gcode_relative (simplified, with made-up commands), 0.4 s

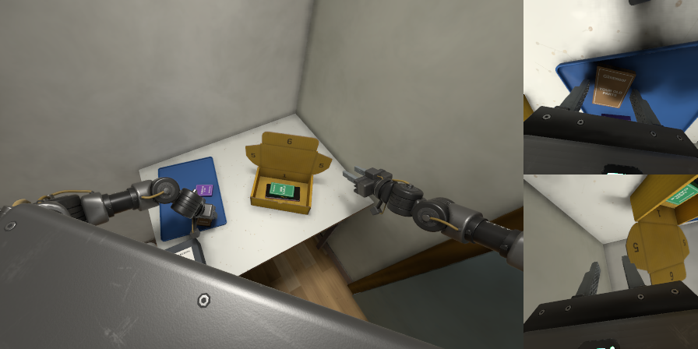R 644 -150 178, 65 58 -49, -66 75 0, 40. L 385 341 20, 23 5 -97, -20 98 1, 73. Base. Head 18 56. Camera 118 22 826, 53 17 -83, 30 -95 0

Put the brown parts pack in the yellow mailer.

T2 G91 G1 X0.2 Y0.0 Z-0.3 A0.0 B0.2 C0.0 S67.0
